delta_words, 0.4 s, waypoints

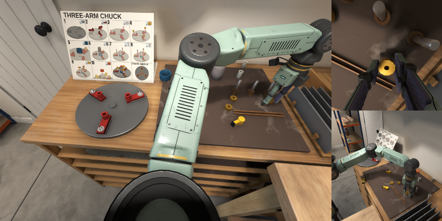R 431 422 408, 0 100 0, 90 0 44, 28. Camera 1338, 0 78 63, 100 0 0

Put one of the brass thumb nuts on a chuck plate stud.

R left 158 up 19 away 14 ccw 22 close 8
